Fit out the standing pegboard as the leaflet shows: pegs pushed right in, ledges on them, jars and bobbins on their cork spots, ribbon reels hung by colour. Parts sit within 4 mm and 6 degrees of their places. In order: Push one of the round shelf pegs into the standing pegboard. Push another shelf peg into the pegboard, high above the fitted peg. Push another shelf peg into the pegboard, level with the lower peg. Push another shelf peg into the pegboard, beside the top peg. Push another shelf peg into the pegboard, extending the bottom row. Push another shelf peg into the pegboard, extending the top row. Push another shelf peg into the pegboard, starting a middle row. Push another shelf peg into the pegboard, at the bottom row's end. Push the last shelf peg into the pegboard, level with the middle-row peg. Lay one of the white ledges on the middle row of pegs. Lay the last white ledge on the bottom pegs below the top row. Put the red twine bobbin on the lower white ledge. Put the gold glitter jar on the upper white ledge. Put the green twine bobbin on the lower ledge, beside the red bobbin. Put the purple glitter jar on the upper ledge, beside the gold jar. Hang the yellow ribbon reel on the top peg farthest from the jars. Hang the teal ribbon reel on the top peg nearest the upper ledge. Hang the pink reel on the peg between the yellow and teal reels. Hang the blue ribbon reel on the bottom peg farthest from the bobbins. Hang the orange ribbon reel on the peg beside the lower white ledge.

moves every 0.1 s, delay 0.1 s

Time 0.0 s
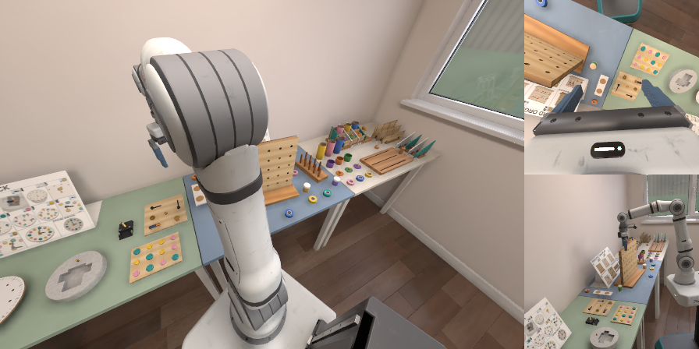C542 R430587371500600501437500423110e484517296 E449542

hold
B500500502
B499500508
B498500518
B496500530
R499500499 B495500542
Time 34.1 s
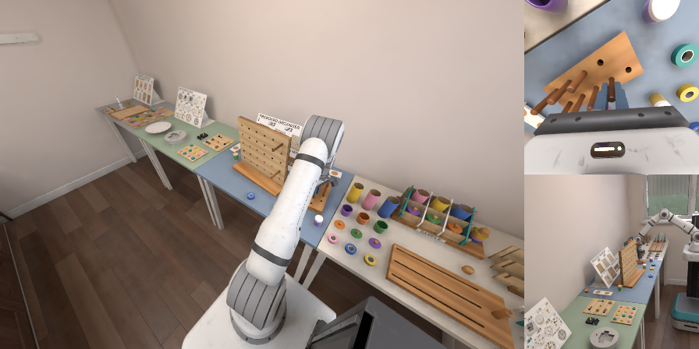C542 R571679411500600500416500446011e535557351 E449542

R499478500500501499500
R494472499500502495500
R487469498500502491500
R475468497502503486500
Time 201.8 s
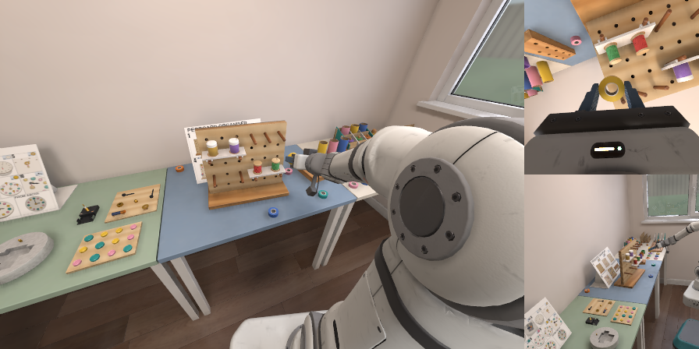C536 R525581398469530590406474476046e531518265 E495537

R487474523513503504500
R491487520507502502500
R495495513
hold
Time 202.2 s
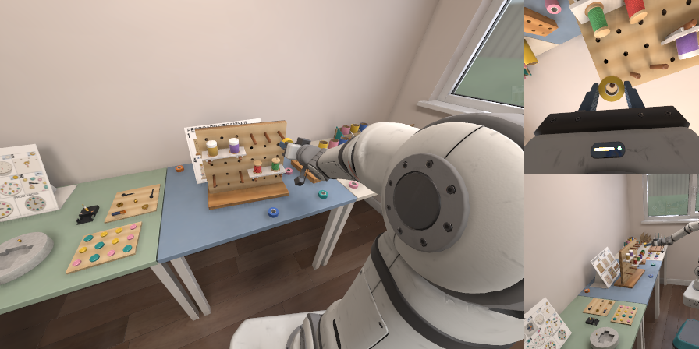C536 R522576405471521593406474476046e531518269 E495537

hold
hold
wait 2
R499499503
R499499506
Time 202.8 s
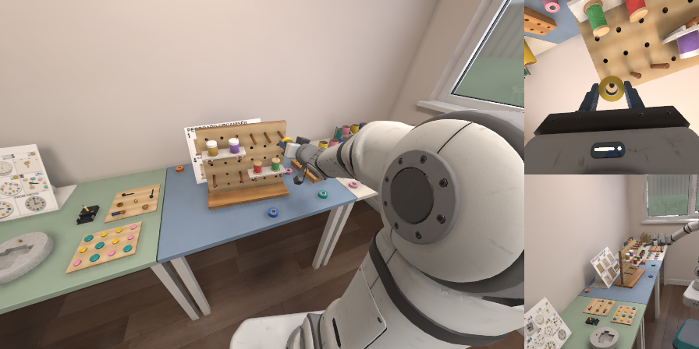C536 R521576406471521593406474476046e531518270 E495537

R498499510
R497499514
R495499518500499500500
R495499520
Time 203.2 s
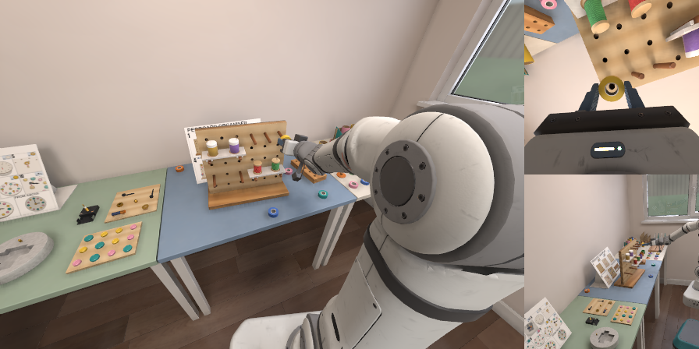C536 R520575412470521593406474476046e531518276 E495537

R495500519
R496500517
R497501514
R498502510
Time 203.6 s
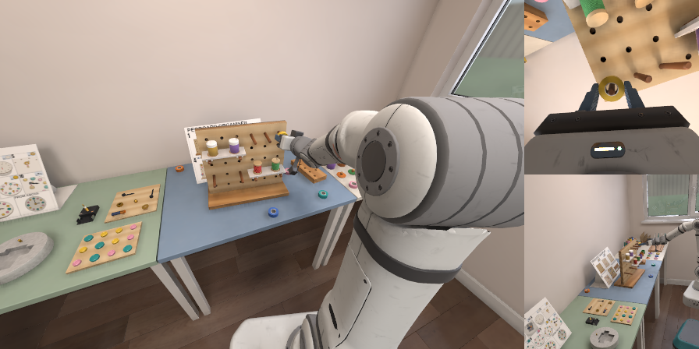C536 R518575419470521593407474476046e532519283 E495537

R498502505
R499501502
hold
hold
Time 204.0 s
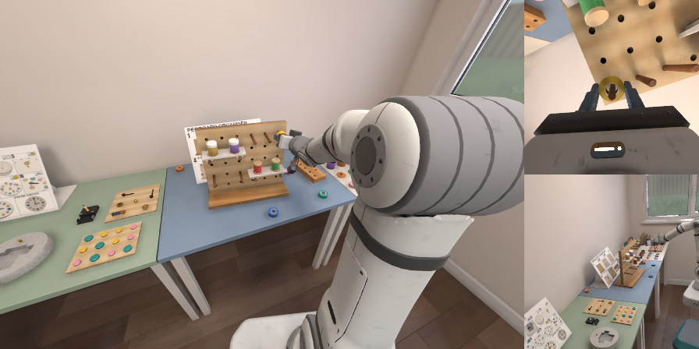C536 R518576421470521593407474475046e532519284 E495537

R500500500
hold
hold
R500500500500500500515
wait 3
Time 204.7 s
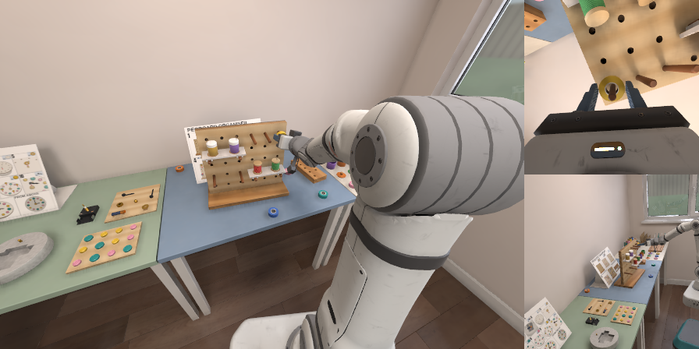C536 R518576421470521593407474475060e532519285 E495537

hold
hold
R501499497
R502500493
R504500485
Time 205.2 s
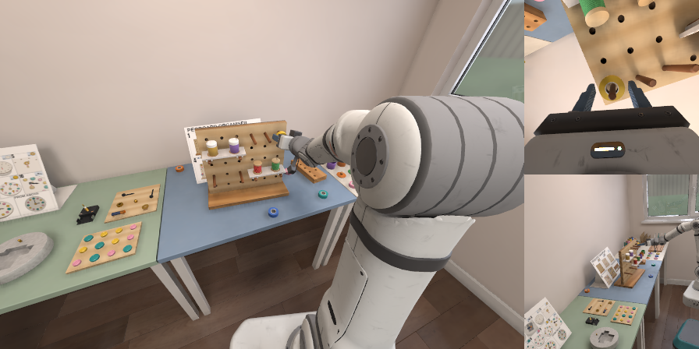C536 R518576419470521593407474475061e532519283 E495537

R506501477
R508502470499500499506
R510506468498499497500
R515512471495496493500
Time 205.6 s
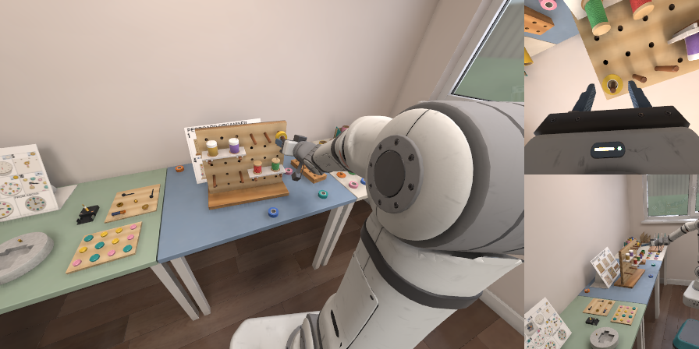C536 R522578408470523593406476475063e531518273 E495537

R520519476491494489500
R526526485487493486500
R530530494485492484500
R533533502484492483500
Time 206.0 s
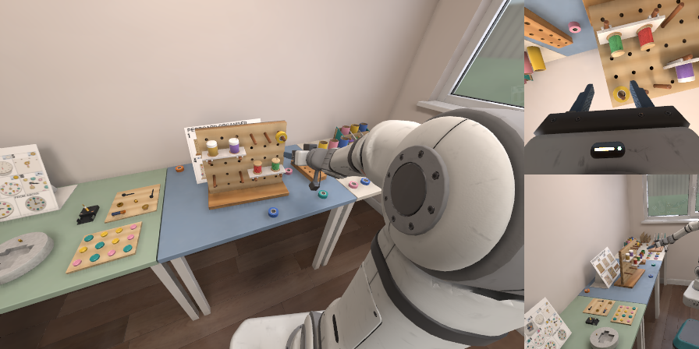C536 R532588400467544584406489468067e532518272 E495537

R534534508483493483500
R533533512482493483500
R533532515481493484500
R532531516481493485500
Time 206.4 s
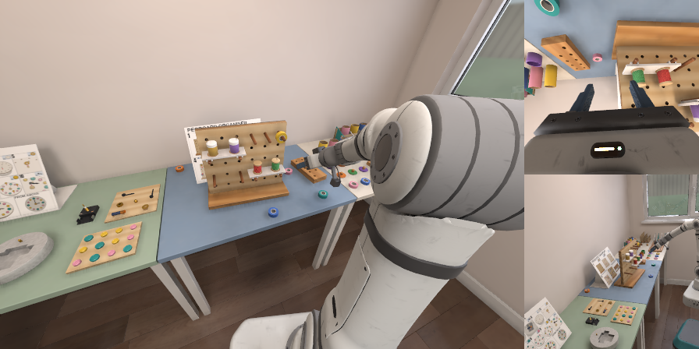C536 R548604406474574562409503458067e537520287 E495537

R530530515481493485500
R528529514481494485500
R526527513480494485500
R525525511480493486500
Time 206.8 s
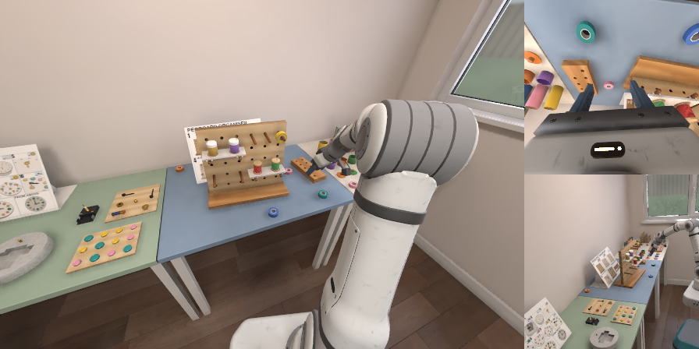C536 R559615411485591538414508449067e543527306 E495537

R524523509480493486500
R521522507480494487500
R518521506480494487500
R516519503480493488500
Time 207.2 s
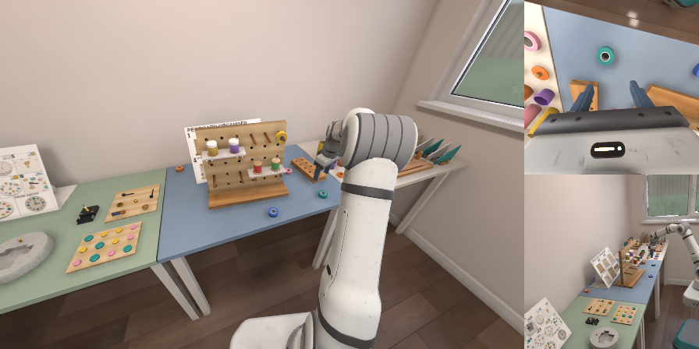C536 R568625414502600508421506438067e545537324 E495537

R514518500480493488500
R511518499483494490500
R508519498488495493500
R505516498493497496500
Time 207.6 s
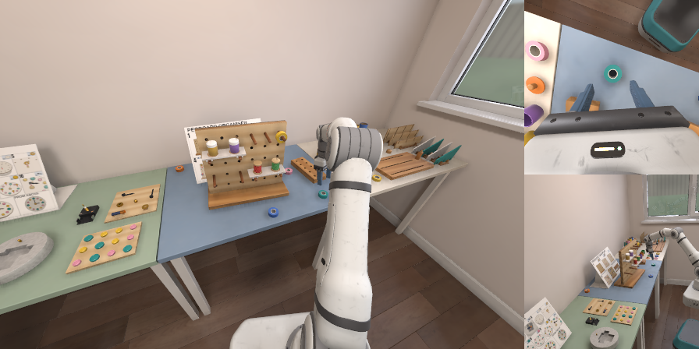C536 R574633414516597484428500431067e546548337 E495537

R502512498497499498500
R500507499
hold
R500500500
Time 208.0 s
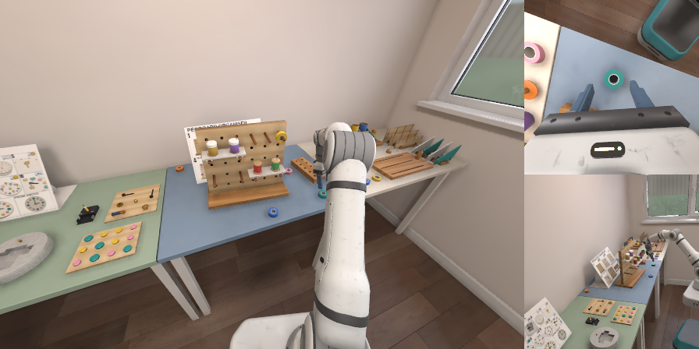C536 R574636414518597481428500430067e545550339 E495537

hold
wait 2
R500503498
R500507497
R500512496
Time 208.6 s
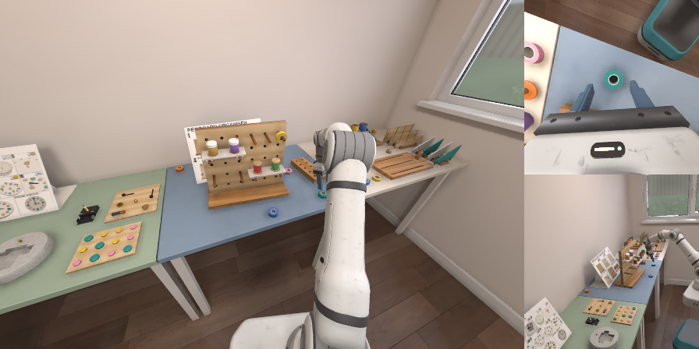C536 R574638413518597481428500430067e546550339 E495537

R501517496500499500500
R502519496
R502520496
R501517498
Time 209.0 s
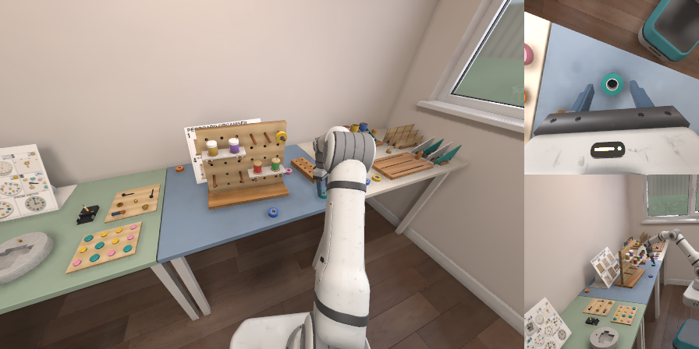C536 R575647412518597481429500430067e546551340 E495537

R501514499
R501508499
R501504499
hold
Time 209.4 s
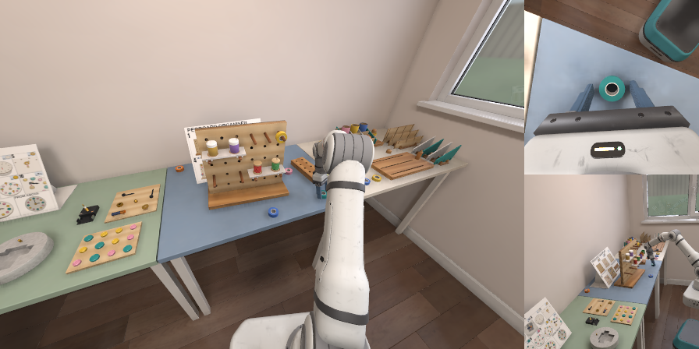C536 R575650411518597482429500430067e547552341 E495537

hold
R500500500500500500460
R500500500500500500460
R500500500500500500460
R500500500500500500460
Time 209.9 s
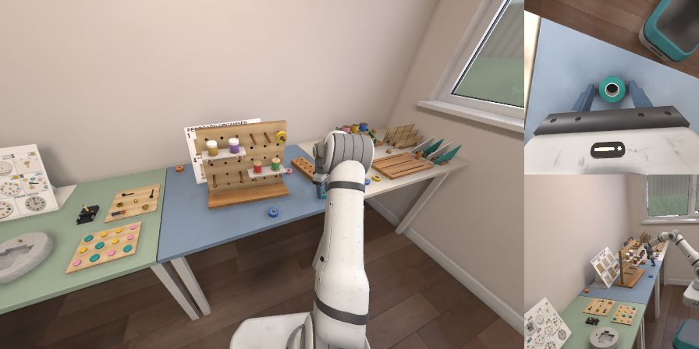C536 R575650411518597482429500430050e547552341 E495537

R500500500500500500460
R500499500500500500460
R500499499500500500490
R500500499500500500490
R500500500500500500490
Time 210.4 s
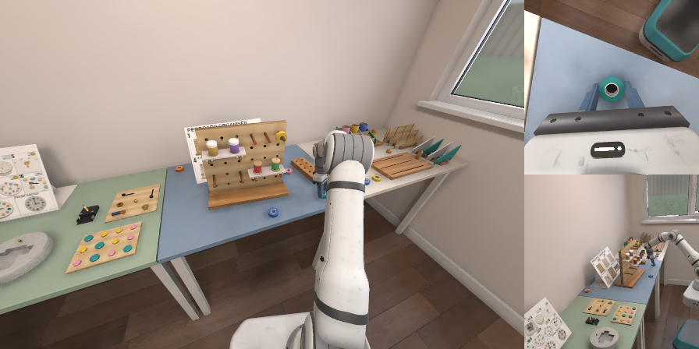C536 R575650411518597482429500430046e547552341 E495537

hold
hold
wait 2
R500496500
R500491500
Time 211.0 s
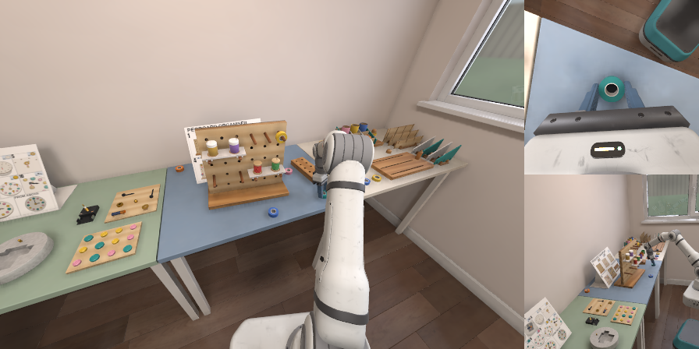C536 R575650411518597481429500430046e547552341 E495537

R499483500501500499500
R497476499502501499500
R491468497507502499500
R484462494513502497500
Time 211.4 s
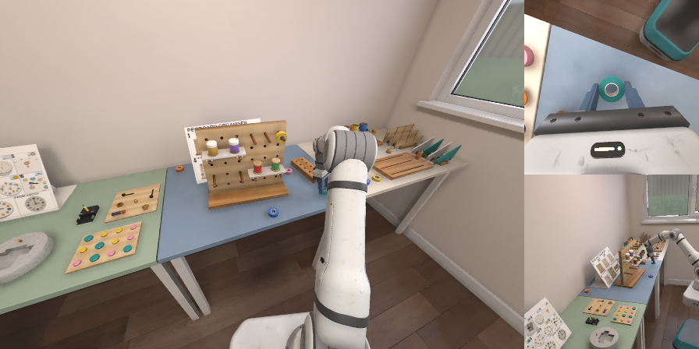C536 R573640411519597486428504431046e545546335 E495537

R473458489519502496500
R465459486522502495500
R459462483524502495500
R456464481524501496500
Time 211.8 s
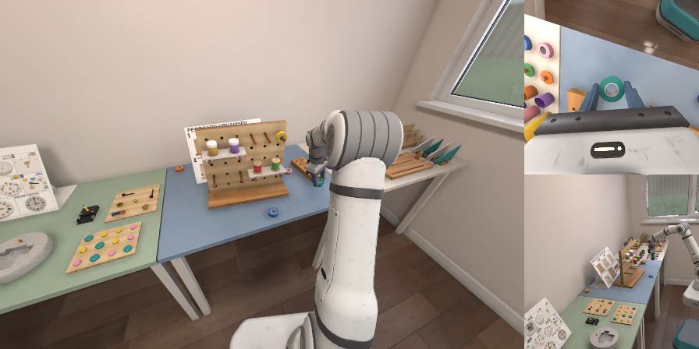C536 R559623406527595516427531439046e535528312 E495537

R454466480524499497500
R453467481524497497500
R452468482524496497500
R451467482524495498500
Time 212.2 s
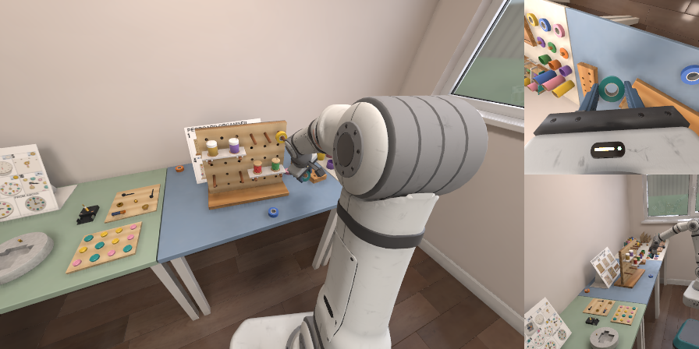C536 R539608397531581550432556452046e529519285 E495537

R452468483524494500500
R453468485524492501500
R454469489523491502500
R455469491523490503500
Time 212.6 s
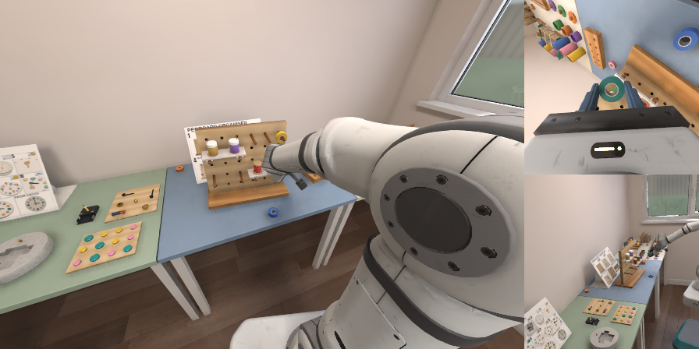C536 R518594391523558578436570468046e531518267 E495537

R458470495522490504500
R462470499522489506500
R466473505521489507500
R470476510519489508500
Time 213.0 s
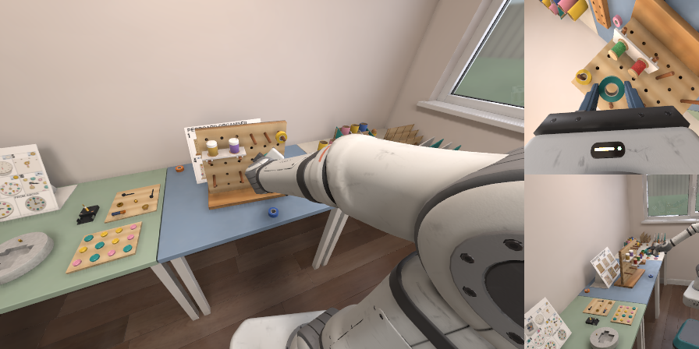C536 R501581390507530595435574481046e533518262 E495537

R477482516515491507500
R484489519510493506500
R491494516
R496497511502499501500
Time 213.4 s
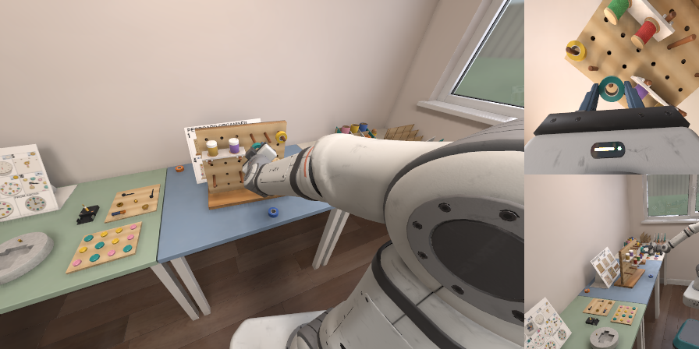C536 R493576397495515599431571486046e530518268 E495537

hold
hold
hold
hold
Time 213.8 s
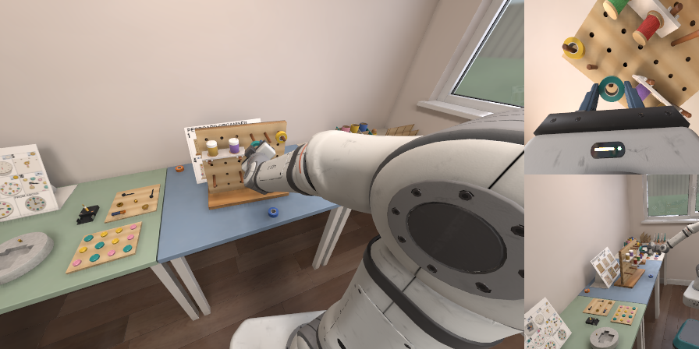C536 R493576398495514599431571486046e530518269 E495537

hold
R499499503
R499499506501500500500
R498499510
R497499514
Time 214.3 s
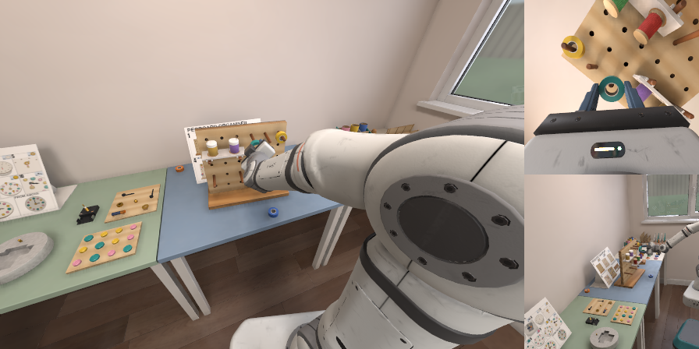C536 R492575401495513599431571487046e529518271 E495537

R496499518
R495499520
R495499519501500500500
R495500517
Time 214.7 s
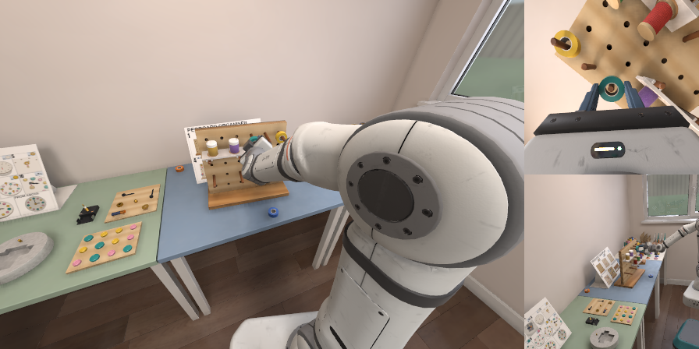C536 R490575409495513599431571487046e526519278 E495537

R496501514
R498502510
R499502506
R499501503
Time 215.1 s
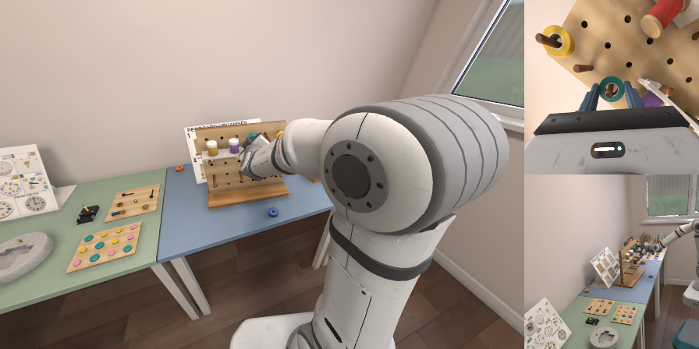C536 R489576414495513599431571487046e524519283 E495537

hold
hold
hold
R500500500500500500515
hold
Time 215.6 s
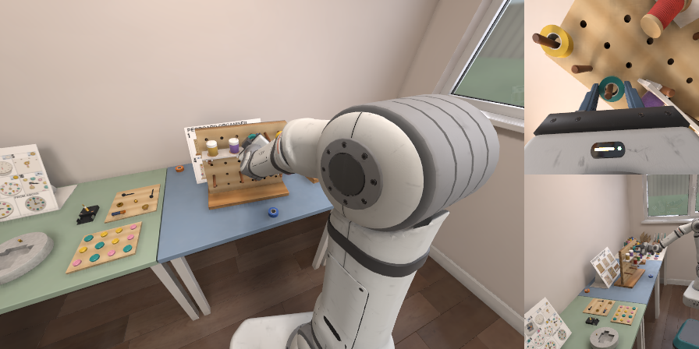C536 R489576414495513599431571487046e524519283 E495537

hold
hold
hold
hold
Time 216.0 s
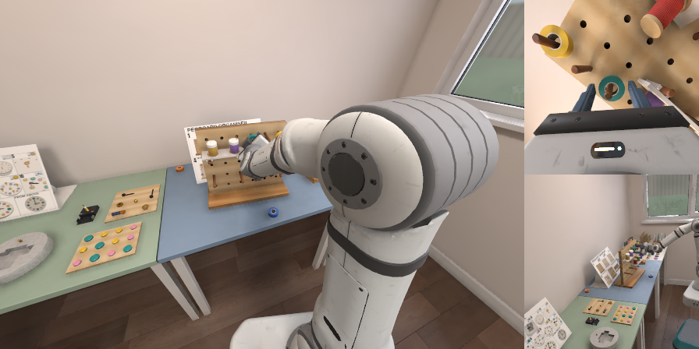C536 R489576414495513599431571487061e524519283 E495537

R501500497
R502500492
R504500484
R506501475
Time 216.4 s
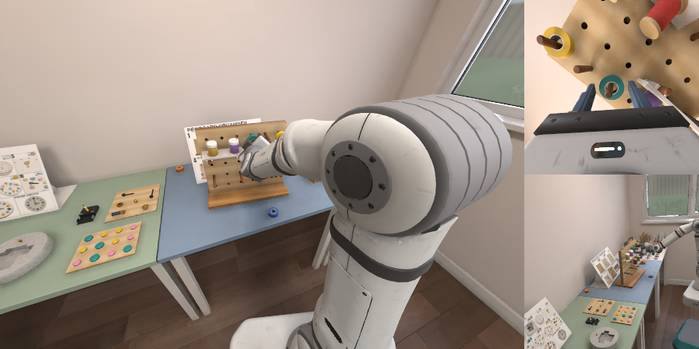C536 R490576410495513599431571487061e525519280 E495537

R508501471500502502506
R509502472499504505500
R511502477498507510500
R512502483498510516500
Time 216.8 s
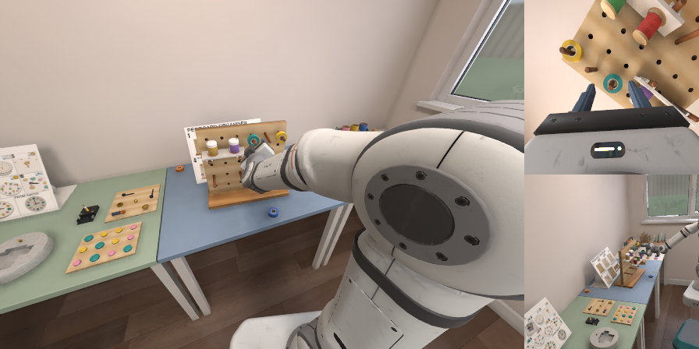C536 R494577399499514599424565491067e529518271 E495537

R513503489497513519500
R515504492497515521500
R518504494496515521500
R521505496496515521500
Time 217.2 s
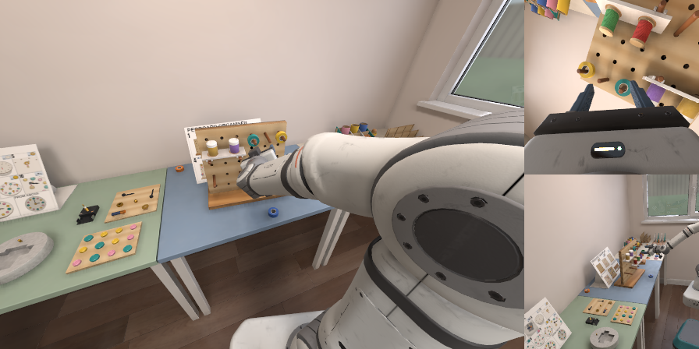C536 R500578394515520597408539506067e530518268 E495537

R524506498496516521500
R526507500495516521500
R528506502494516521500
R530506504495516521500
